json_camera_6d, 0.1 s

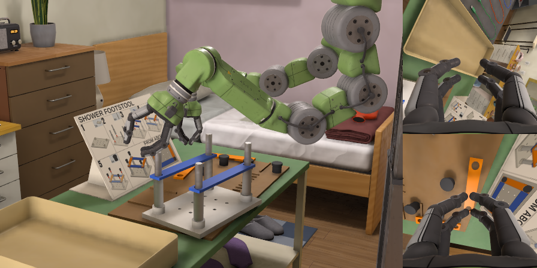R -46 21 2060, -1 96 28, -99 -5 14, 2, tips 18 -11 146, 18 7 147, -18 8 147, -18 -9 147. L -158 24 1392, -64 76 10, -76 -61 -23, 35, tips 18 26 147, 18 -26 147, -18 -26 146, -18 25 146. Base. Camera 741, 1 -96 -29
{"right": {"position": [-0.046, 0.021, 2.060], "rotation": [-0.151, 0.278, -0.949, -0.989, -0.049, 0.142], "gripper": 0.002, "thumb": [0.018, -0.011, 0.146], "index": [0.018, 0.007, 0.147], "middle": [-0.018, 0.008, 0.147], "ring": [-0.018, -0.009, 0.147]}, "left": {"position": [-0.158, 0.024, 1.392], "rotation": [0.118, 0.225, -0.967, -0.761, -0.605, -0.233], "gripper": 0.035, "thumb": [0.018, 0.026, 0.147], "index": [0.018, -0.026, 0.147], "middle": [-0.018, -0.026, 0.146], "ring": [-0.018, 0.025, 0.146]}, "base": [0.000, 0.000, 0.000]}

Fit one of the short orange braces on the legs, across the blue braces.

{"right": {"position": [-0.047, 0.024, 2.062], "rotation": [-0.159, 0.277, -0.948, -0.987, -0.051, 0.151], "gripper": 0.011, "thumb": [0.018, -0.016, 0.146], "index": [0.018, 0.016, 0.147], "middle": [-0.018, 0.016, 0.147], "ring": [-0.018, -0.016, 0.147]}, "left": {"position": [-0.158, 0.024, 1.393], "rotation": [0.117, 0.225, -0.967, -0.762, -0.605, -0.233], "gripper": 0.035, "thumb": [0.018, 0.026, 0.147], "index": [0.018, -0.026, 0.146], "middle": [-0.018, -0.026, 0.147], "ring": [-0.018, 0.025, 0.147]}, "base": [0.000, 0.000, 0.000]}
